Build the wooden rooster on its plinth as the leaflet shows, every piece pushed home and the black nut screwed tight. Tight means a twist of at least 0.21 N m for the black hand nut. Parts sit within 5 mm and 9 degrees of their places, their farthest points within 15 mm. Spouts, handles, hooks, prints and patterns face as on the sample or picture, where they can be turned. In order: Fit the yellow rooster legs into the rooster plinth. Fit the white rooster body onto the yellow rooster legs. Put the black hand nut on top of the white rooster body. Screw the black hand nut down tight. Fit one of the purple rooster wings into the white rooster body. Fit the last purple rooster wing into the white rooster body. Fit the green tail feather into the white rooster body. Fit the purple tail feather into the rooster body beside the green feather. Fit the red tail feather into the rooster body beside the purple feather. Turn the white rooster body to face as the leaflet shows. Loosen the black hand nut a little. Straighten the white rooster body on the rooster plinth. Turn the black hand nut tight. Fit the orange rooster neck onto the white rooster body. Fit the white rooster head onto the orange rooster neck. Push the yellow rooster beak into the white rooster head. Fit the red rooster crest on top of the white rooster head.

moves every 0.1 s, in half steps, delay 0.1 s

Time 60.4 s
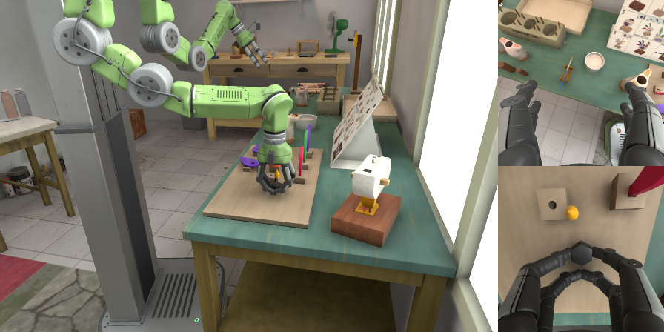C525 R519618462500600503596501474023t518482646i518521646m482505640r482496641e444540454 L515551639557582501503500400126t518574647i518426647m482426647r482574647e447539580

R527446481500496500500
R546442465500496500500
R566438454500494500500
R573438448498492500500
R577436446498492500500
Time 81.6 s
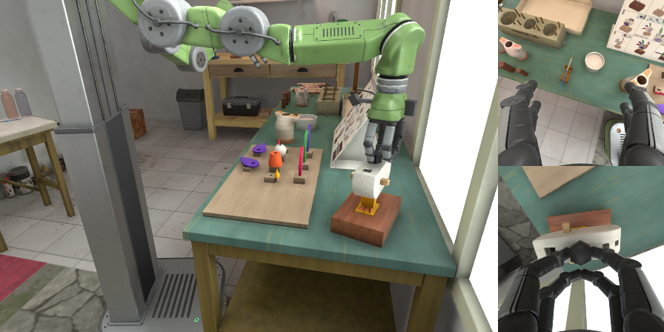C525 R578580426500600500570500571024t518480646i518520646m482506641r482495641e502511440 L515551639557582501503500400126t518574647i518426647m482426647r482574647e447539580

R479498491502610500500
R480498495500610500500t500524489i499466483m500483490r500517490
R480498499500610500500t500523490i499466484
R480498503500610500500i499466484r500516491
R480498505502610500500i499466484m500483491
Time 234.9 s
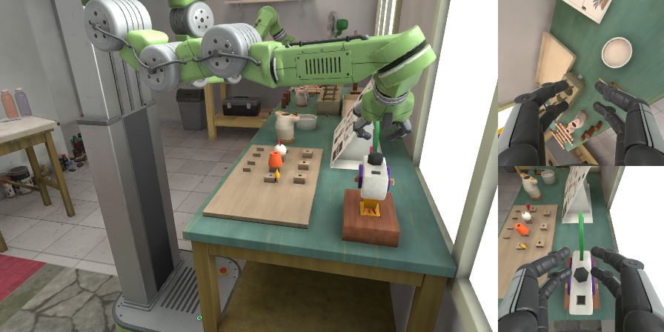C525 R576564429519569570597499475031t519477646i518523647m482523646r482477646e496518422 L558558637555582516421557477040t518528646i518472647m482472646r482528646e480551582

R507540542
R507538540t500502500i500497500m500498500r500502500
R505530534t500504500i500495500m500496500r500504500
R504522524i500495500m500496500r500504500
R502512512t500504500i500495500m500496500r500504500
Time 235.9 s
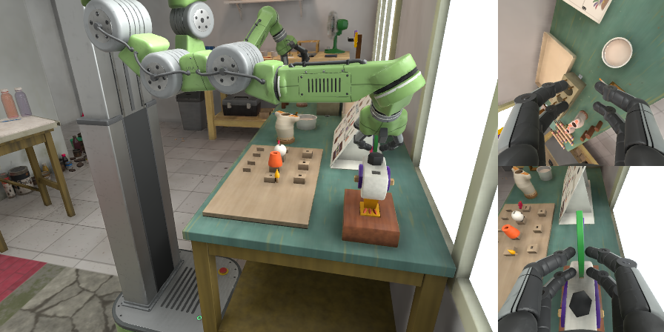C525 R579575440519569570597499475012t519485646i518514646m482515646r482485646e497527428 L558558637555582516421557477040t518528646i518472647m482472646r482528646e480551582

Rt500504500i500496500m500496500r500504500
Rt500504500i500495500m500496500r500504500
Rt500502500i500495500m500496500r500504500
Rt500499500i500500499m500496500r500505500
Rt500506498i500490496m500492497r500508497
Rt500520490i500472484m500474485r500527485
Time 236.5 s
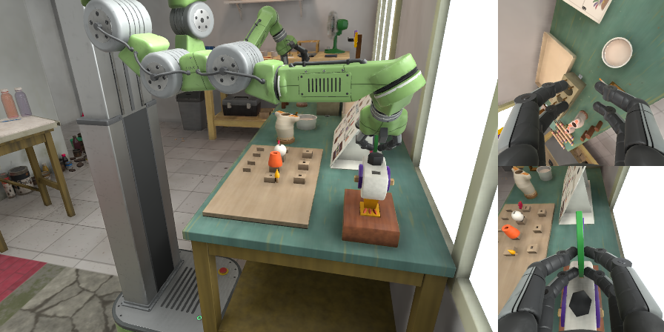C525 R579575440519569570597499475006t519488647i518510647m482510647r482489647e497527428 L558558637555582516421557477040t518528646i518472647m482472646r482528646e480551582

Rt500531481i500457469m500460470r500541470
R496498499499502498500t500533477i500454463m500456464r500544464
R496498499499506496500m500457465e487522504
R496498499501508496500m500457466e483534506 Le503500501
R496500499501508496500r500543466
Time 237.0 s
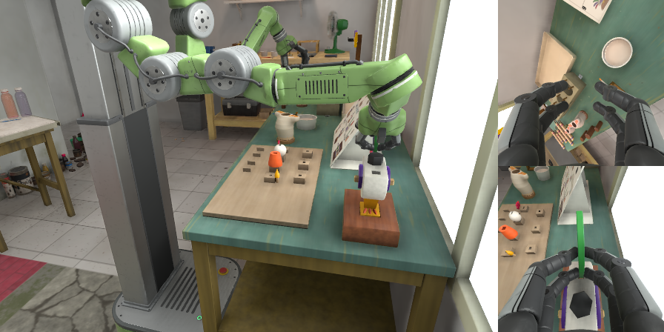C525 R579575440522569569596498472001t519492645i518508646m482509645r482492645e495529429 L558558637555582516421557477040t518528646i518472647m482472646r482528646e480551582

R496508499499506496500
R496516501
hold
R497516499
R497516499
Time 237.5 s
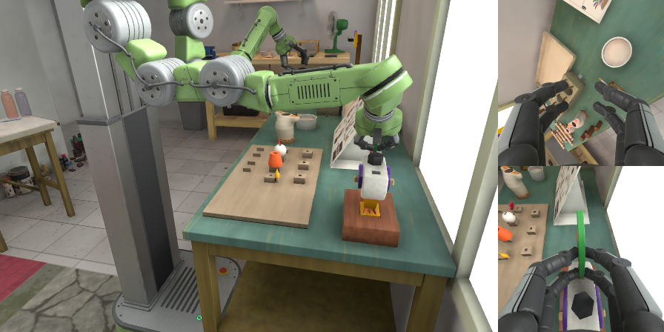C525 R579575440526569568595495469001t519492645i518509646m482509645r482492645e493534430 L558558637555582515421557477040t518528646i518472647m482472646r482528646e480551582

hold
hold
R497518499
R497522499
R496524499
R496526499
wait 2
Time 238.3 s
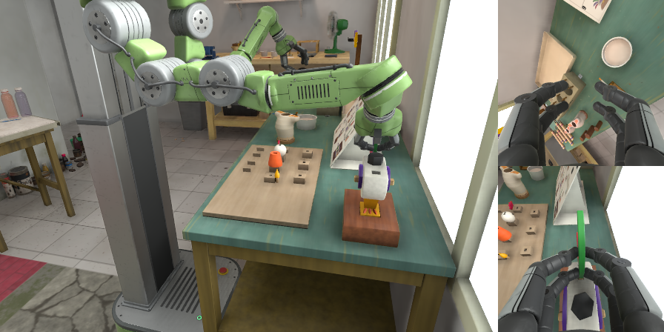C525 R579576440526569568595494469001t519492645i518509646m482508645r482492645e493535430 L558558637555582515421557477040t518528646i518472647m482472646r482528646e480551582

hold
R495514497
R494502496
R496494495
R494490496
R495490497
hold
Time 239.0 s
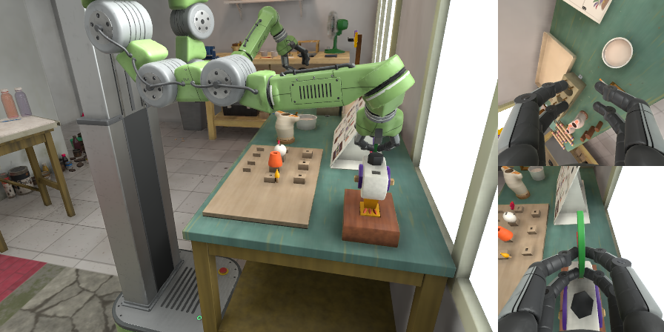C525 R579575440525569568595496469001t519492645i518509646m482509645r482492645e493534430 L559558637555582516421557477040t518528646i518472647m482472646r482528646e480551582

hold
hold
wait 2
R495496497t500517491i500473485m500475486r500525486
R497500497t500499500i500499500m500499500r500501500
Ri500501500m500501500r500499500
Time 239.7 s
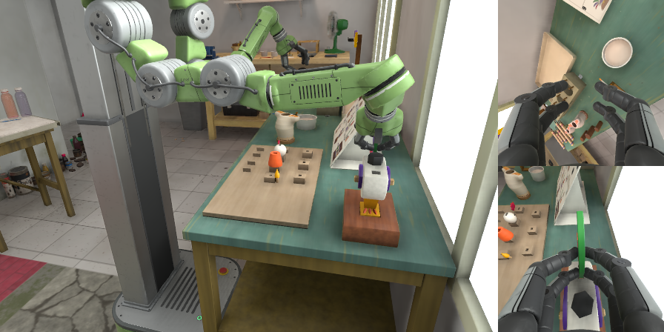C525 R579575440525568568595496469001t519492645i518509646m482509645r482491645e493534430 L558558637555582516421557477040t518528646i518472647m482472646r482528646e480551582

Rt500499500i500501500m500501500r500499500
Rt500499499i500501499m500501499r500500499
Rt500498499i500502499m500502499r500499499
Rt500493500i500509500m500508500r500493500
Rt500492501i500508500r500492500
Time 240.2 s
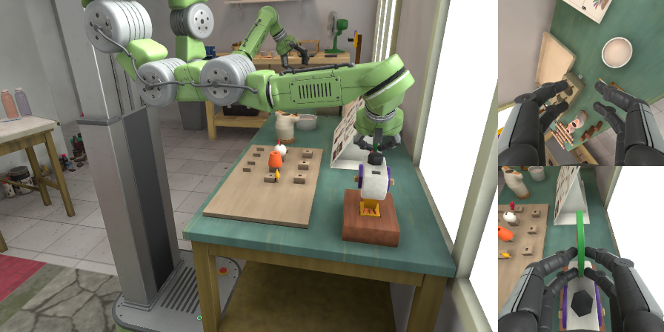C525 R579575440526569568595495469008t519488645i518511646m482511646r482488646e493534430 L558558637555582516421557477040t518528646i518472647m482472646r482528646e480551582

Rt500495501
R495498497r500497501
R494488487
R488474477t500496500i500504500m500504500r500496500
R479462473498498501500t500490500i500509500m500510500r500491500
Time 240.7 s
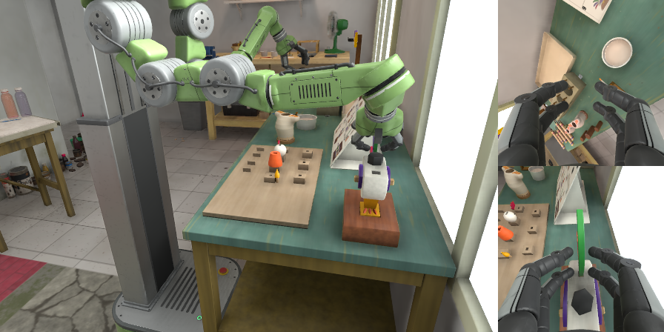C525 R579575439525569568595496469022t519481646i518519646m482519646r482481647e493533429 L558558637555582516421557477040t518528646i518472647m482472646r482528646e480551582

R467460483492494501500t500485501i500514501m500515501r500486500
R452472522482488502500t500486500i500514500m500514500r500486500e475508527
R438488562475484502500i500510500
R429496586472482503500m500505500
R427498593470478504500
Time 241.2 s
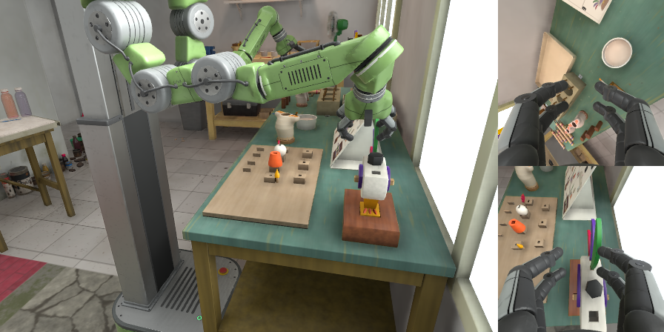C525 R570568440521576561597493476056t519465646i518537647m482534647r482466647e487533433 L558558637555582516421557477040t518528646i518472647m482472646r482528646e480551582

R428504595470478506500i500494500
R427508593468478506500i500489500 L498500501
R427518591469478508500i500483500
R426528588469476508500i500478500
R426540583470478510500i500475500
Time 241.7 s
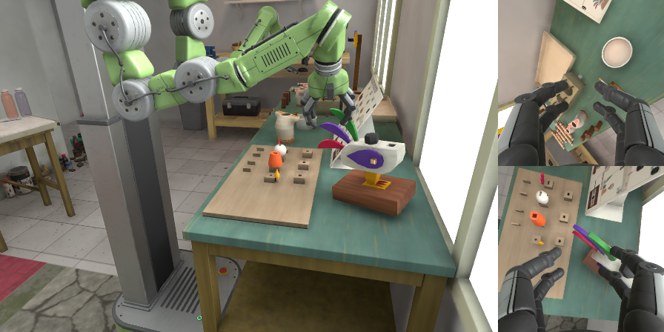C525 R552566463513590541599489494072t519464646i518551646m482536647r482464647e473537451 L558558637555582516421557477040t518528646i518472647m482472646r482528646e480551582

R427550579470480510500i500474500
R435548578473482507500i500495500
R434562576475482508500i500505500m500494500
R435588578477482512500i500509500m500487501
R442608578478482516500m500475504
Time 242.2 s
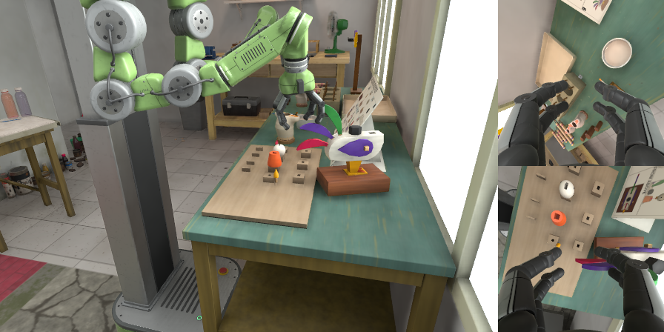C525 R535574481508598517599490512050t519464646i518529646m482556643r482464647e460543463 L558558636555582516421557477040t518528646i518472647m482472646r482528646e480551581

R447632570480482523500m500464505
R454652559483484531500i500502501m500456507
R514506498501500502500t500497501i500504501m500448509r500497500
Rm500439507
R544486481516502518500t500498500m500437506 L518506492
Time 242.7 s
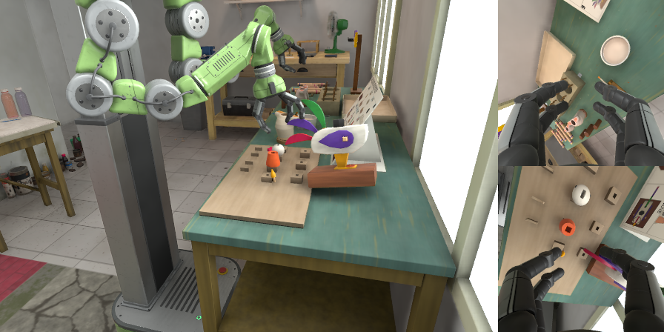C525 R524580495524597499595477521057t519463646i518536646m482572638r482463647e447553468 L555557638556582515422558477040t518528646i518472647m482472646r482528646e480551582

Ri500504500m500436505
Ri500503500m500443501
R508514504i500501500
Rm500465493
R490524501
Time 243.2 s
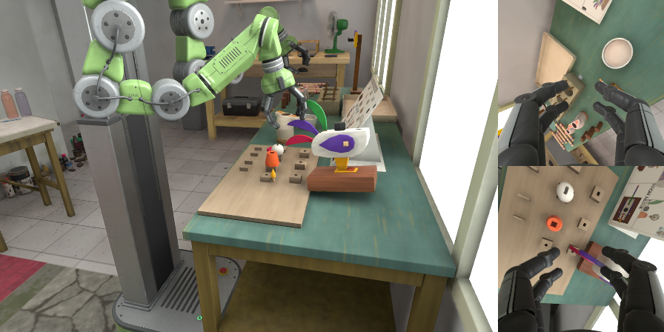C525 R531575492525597505595474518063t519461646i518540647m482539649r482461646e450551467 L559559637555582516421557477040t518528646i518472647m482472646r482528646e481551582

Rm500468492
R497522499m500469491
R499522496m500474492
Rm500506500
Rm500524505
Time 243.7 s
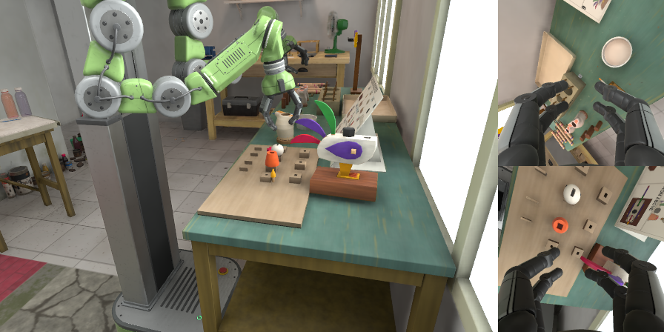C525 R529577493519598505596481519063t519461646i518540647m482510641r482461646e452550468 L558558637555582516421557477040t518528646i518472647m482472646r482528646e480551582

R496498499m500527505
Rm500519502
R497492499m500510501e507496502 L497492499e500494500
R499480498e504484501 L499480498e500480500
R499464498e503466501 L499462498e503466501
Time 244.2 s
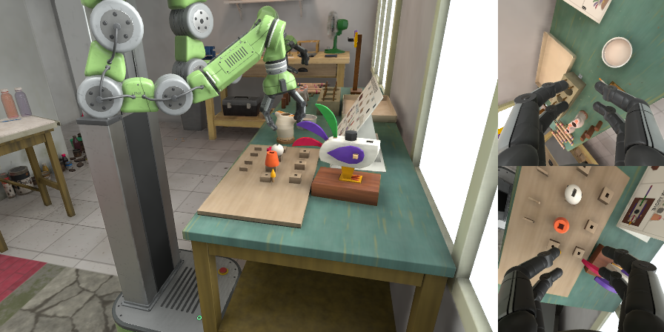C525 R529577492516599505597483519063t519461646i518540647m482537646r482461646e453548468 L558558637555582516421557477040t518528646i518472647m482472646r482528646e480551582

R497452499e503454501 L497452499e503458501
R496450499e503454501 L496450499e501454502
R496458499e500458500 L496456499e499456498
R496474499e500470500 L497472499e499470498
hold
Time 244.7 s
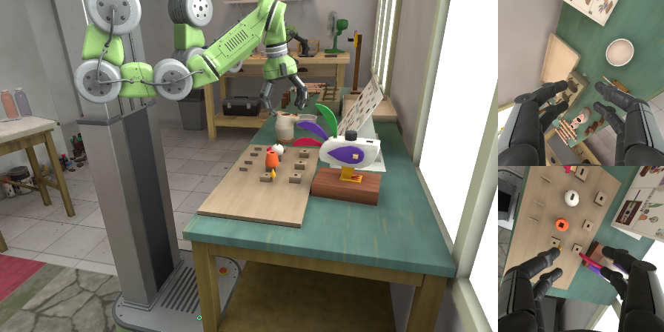C525 R529565492516598505597483519063t519461646i518540647m482539647r482461646e453538468 L558547637555582516421557477040t518528646i518472647m482472646r482528646e480540582

hold
R499500498
hold
hold
R511486490498492501500t500495500i500504500m500505500r500495500
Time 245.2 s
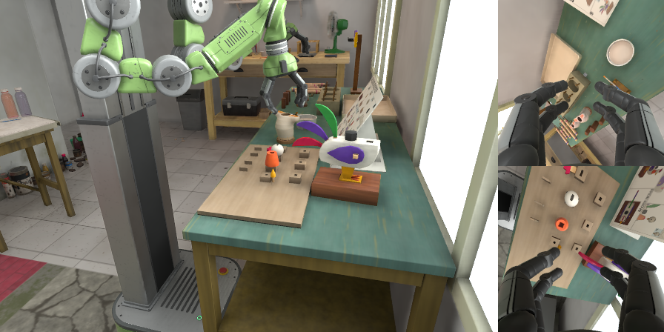C525 R530565492516599505597483519063t519461646i518540647m482539647r482461646e453536468 L558546637555582516421557477040t518528646i518472647m482472646r482528646e480539582

R528472482499484503500t500491500i500508500m500509500r500491500e541488503 Le500498500
R549460471497476503500i500508500e564476504
R566454464495468504500e576464500
R575450461495462504500
R577454458495462504500
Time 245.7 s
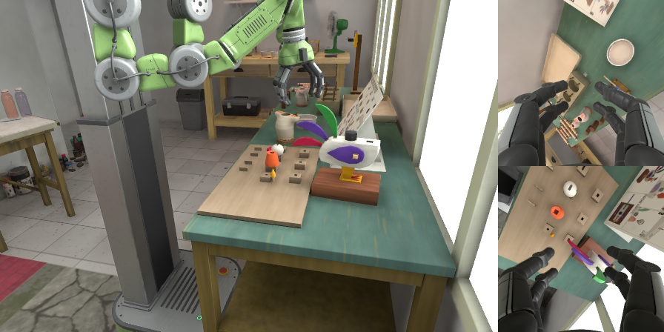C525 R541556486512599505591487538079t519453646i518547647m482547647r482453647e465531468 L558546637555582516421557477040t518528646i518472647m482472646r482528646e480538581

R576460456495462504500 L495498497
R576466456495460504500
R575476459494460502500
R577484458494462502500
R577494458494462502500
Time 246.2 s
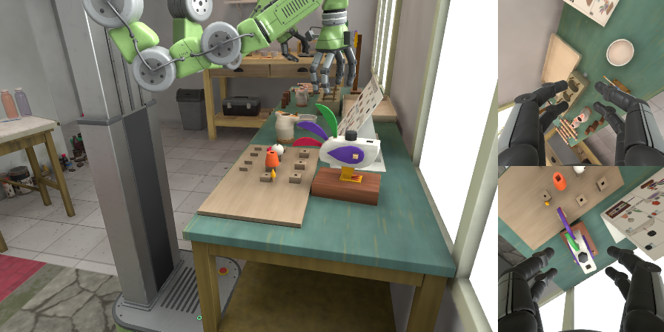C525 R562548476505600504573493568079t519452646i518548647m482548647r482453646e486518466 L558546637555582516421557477040t518528646i518472647m482472646r482528646e480538581

R579502457496460501500
R577516458496460501500
R574534461494462502500
R561564467494470502500
R541588476497478499500
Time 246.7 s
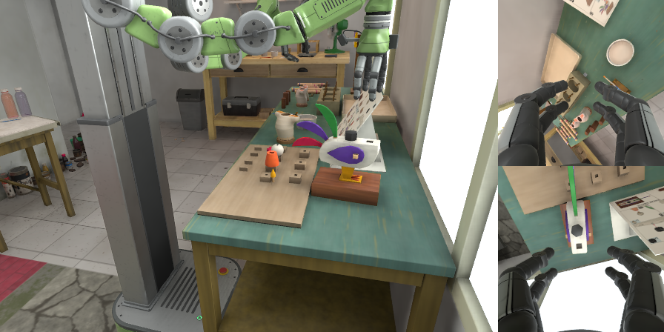C525 R582552465499600501545499589079t519452646i518548647m482548647r482453646e507513462 L558546637555582516421557477040t518528646i518472647m482472646r482528646e480538581

R518606486499486496500
R503608495499494496500
R488590502
R483562506
R487534504
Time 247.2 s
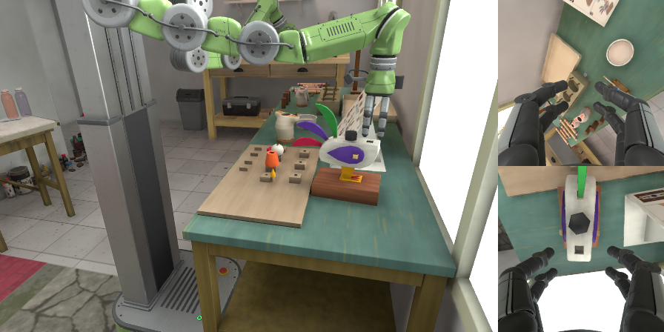C525 R585576463499600500538500593079t519452646i518548647m482548647r482452646e509518461 L558546637555582516421557477040t518528646i518472647m482472646r482528646e480538581

R492512501499500498500
Re501476502
hold
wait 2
R497498497
hold
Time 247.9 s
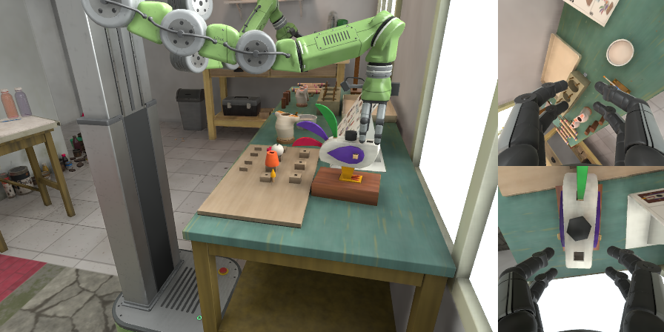C525 R584579464500600500538500593079t519452646i518548647m482548647r482452646e507523462 L558546637555582516421557477040t518528646i518472647m482472646r482528646e480538581

hold
hold
R495510497
R492522496500504500500
R492532496500506500500
R492536496500506500500
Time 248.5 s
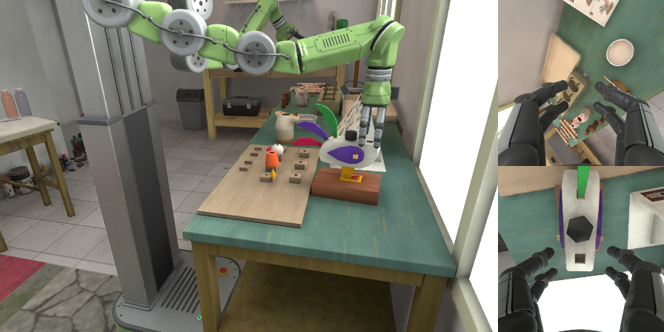C525 R584582463500600500539500592079t519452646i518548647m482548647r482452646e507524461 L558546637555582516421557477040t518528646i518472647m482472646r482528646e480538581

R492532496500506500500
R493526498
R495514497499502498500
hold
hold
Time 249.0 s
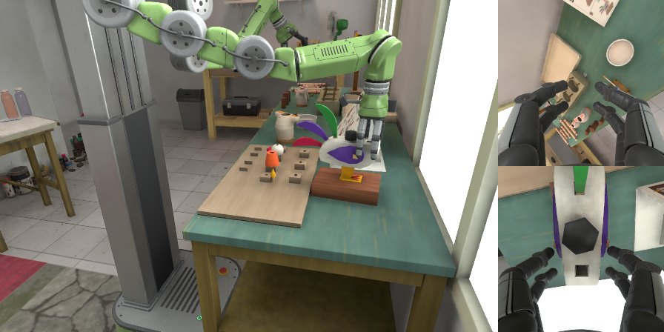C525 R584589463500600500543500590079t519452646i518548647m482548647r482452646e506526461 L558546637555582516421557477040t518528646i518472647m482472646r482528646e480538581

Rt500504500i500497500m500498500r500503500
Rt500510500i500492500m500492500r500509500
Rt500513500i500488500m500489500r500512500
Rt500512500i500488500m500489500r500512500
Rt500503500i500488500m500488500r500512500
Rt500498500i500501500m500488500r500512500
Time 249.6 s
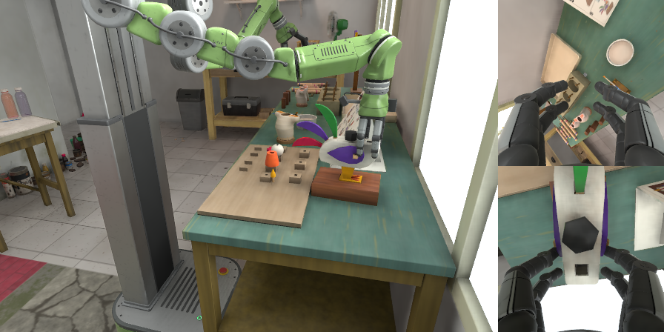C525 R584588462500600499543500590063t519462647i518541647m482538647r482463647e506527461 L558546637555582516421557477040t518528646i518472647m482472646r482528646e480538581

Rt500507499i500490499m500491498r500508499
Rt500524494i500469492m500474491r500525491
Rt500537488i500451481m500457480r500542480
Rt500540485i500446476m500453476r500547475
Rm500453476r500546476
hold
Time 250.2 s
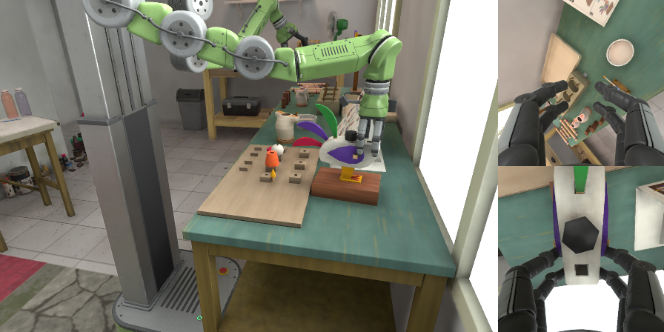C525 R584589462500600500543500590059t519464646i518539646m482531646r482471646e506526461 L558546637555582516421557477040t518528646i518472647m482472646r482528646e480538581

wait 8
R496498493500508500500
R496498482500516500500
R498498467500526500500
R498498454499534498500
R498498448499540498500
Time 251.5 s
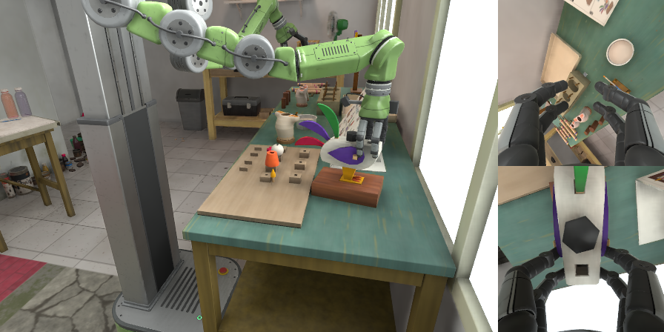C525 R584589459500600500553500585059t519464646i518539646m482531646r482472646e506526460 L558546637555582515421557477040t518528646i518472647m482472646r482528646e480538581

R496498449500542500500
R493498452500540500500
R489496455499540498500
R486496456497542499500
R484498459500542500500
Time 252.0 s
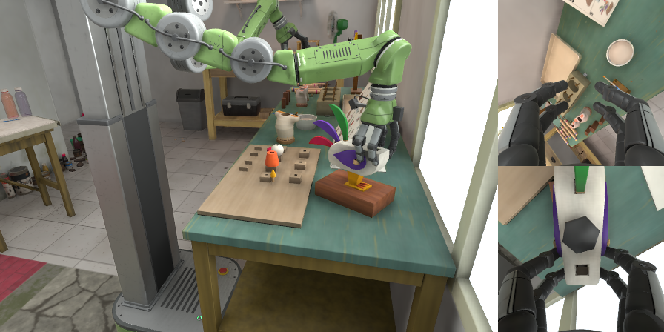C525 R583589447500600500579500561059t519464646i518539646m482531646r482472646e506527454 L558546637555582516421557477040t518528646i518472647m482472646r482528646e480538581

R481498460500540500500
R479498461500540500500
R479498463500540500500
R479498463500540500500
R480498464500540500500
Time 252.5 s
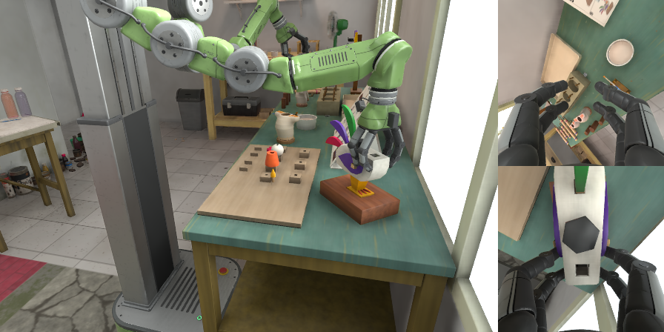C525 R579589438500600500595500530059t519464646i518539646m482531646r482472646e502532449 L558546637555582516421557477040t518528646i518472647m482472646r482528646e480538581

R479496467500540500500
R479496469498540501500
R479498469498540501500
R478498471500540500500
R477498470500540500500
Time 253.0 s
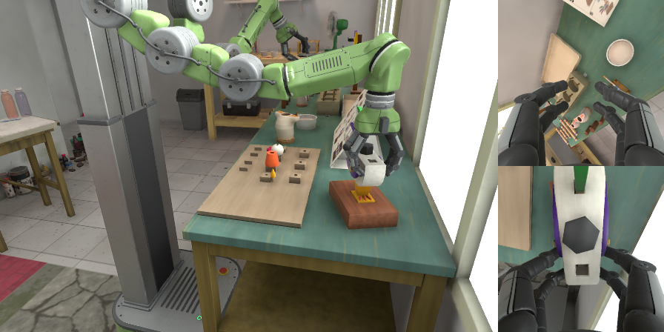C525 R574589430500600500600500495059t519464646i518539646m482531646r482472646e499535445 L558546637555582516421557477040t518528646i518472647m482472646r482528646e480538581

R478498471500540500500
R479498473500540500500e492514488
R479498475500542500500
R480496477500540500500
R482496478500540500500
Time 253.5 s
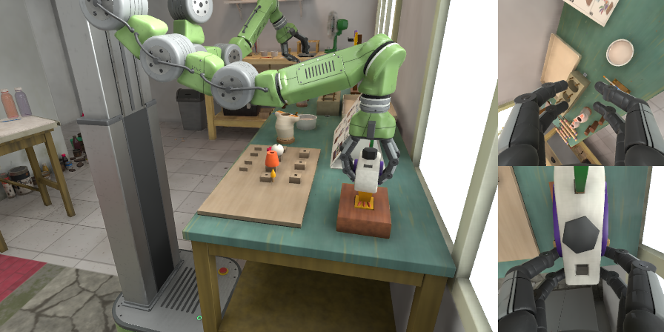C525 R569589423500600500592500461059t519464646i518539646m482531646r482472646e496539442 L558546637555582516421557477040t518528646i518472647m482472646r482528646e480538581

R482496478500538500500
R484498484500530500500
R488496489500520500500
R494496494500512500500
hold
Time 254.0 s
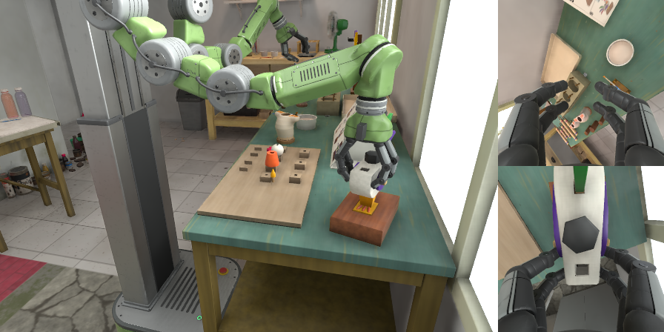C525 R567589419500600500579500439059t519464646i518539646m482531646r482472646e493541441 L558546637555582516421557477040t518528646i518472647m482472646r482528646e480538581

R497496497
hold
R497498499
R497500499
R497504499500500500500
R499504496500494500500
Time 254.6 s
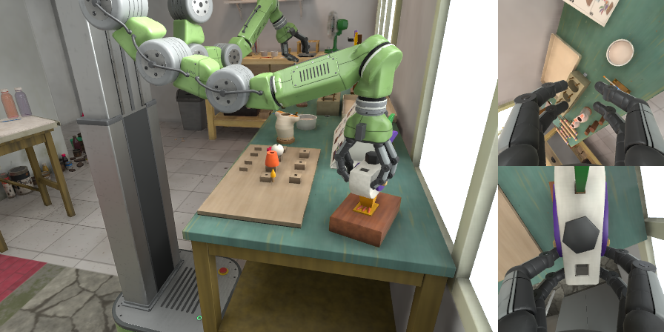C525 R566589419500600500579500438059t519464646i518539646m482531646r482472646e493540440 L558546637555582516421557477040t518528646i518472647m482472646r482528646e480538581

R503504495500488500500
R503504495500484500500
R503504495500484500500
hold
hold
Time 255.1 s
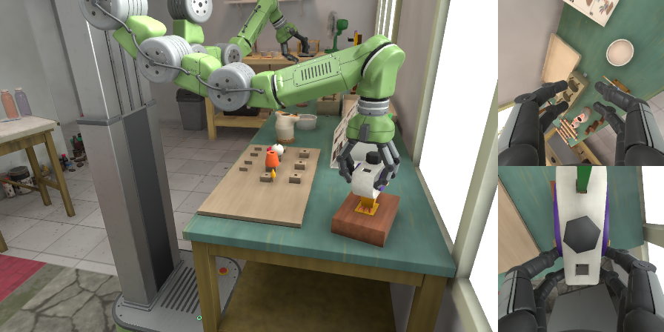C525 R567589418500600500584500445059t519464646i518539646m482531646r482471646e494539440 L558546637555582516421557477040t518528646i518472647m482472646r482528646e480538581

hold
hold
R496512499
R496516499500496500500
R497518499501492502500
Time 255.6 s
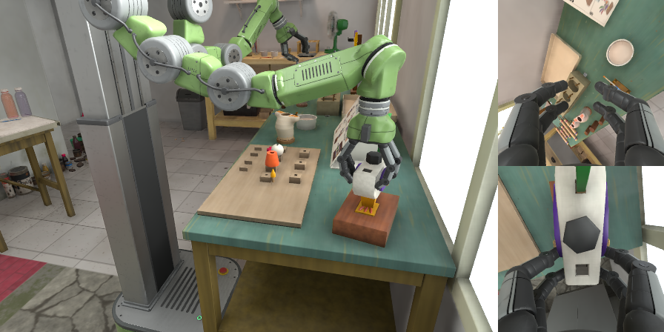C525 R568589418501600500584499446059t519464646i518539646m482531646r482472645e494539440 L558546637555582516421557477040t518528646i518472647m482472646r482528646e480538581

R499518498501488502500
R501518497501486502500
R501518497501484502500
R499518498
hold
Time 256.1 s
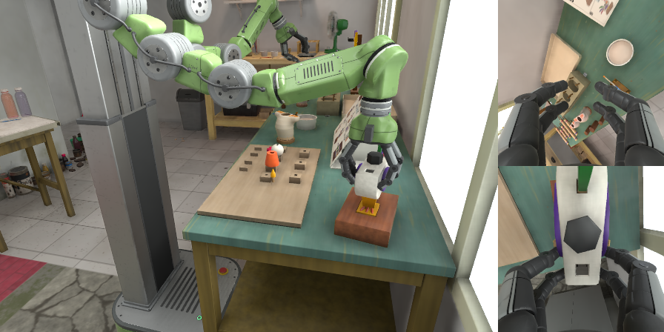C525 R569589417501600500587499451059t519464646i518539646m482531646r482471645e495538439 L558546637555582515421557477040t518528646i518472647m482472646r482528646e480538581

hold
R496508499500496500500
R497500497500498500500
R497498497
Rt499529491i500458485m500463485r500536485
Rt500510498i500484498m500486497r500513497
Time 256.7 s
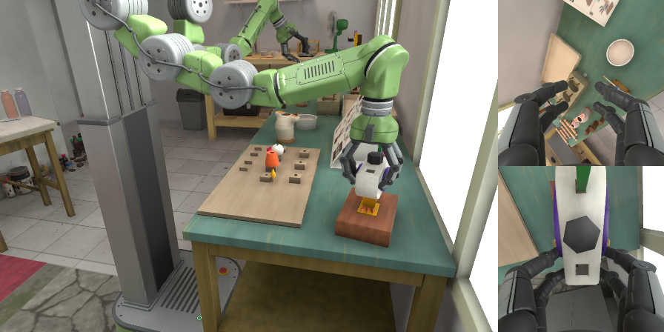C525 R569589417501600500587499451059t519464646i518539646m482531646r482472645e495538439 L558546637555582516421557477040t518528646i518472647m482472646r482528646e480538581

Rt500499500i500500501m500500501r500500501
Ri500501500m500501500r500499500
Rt500498500i500501500m500501500r500499500
R496500499500500500500t500498500i500501500m500501500r500498500
Rt500495500i500504500m500506500r500493500
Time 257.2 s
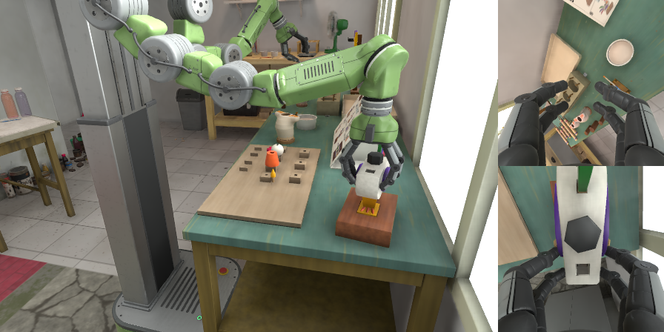C525 R569589417501600500588499452065t519461646i518542647m482534647r482469646e495538439 L558546637555582516421557477040t518528646i518472647m482472646r482528646e480538581

Rt500492501i500508500m500513500r500485500
Rt500495501i500509500m500511500r500487501
Ri500506500m500506500
Ri500500499r500497500
Ri500496500
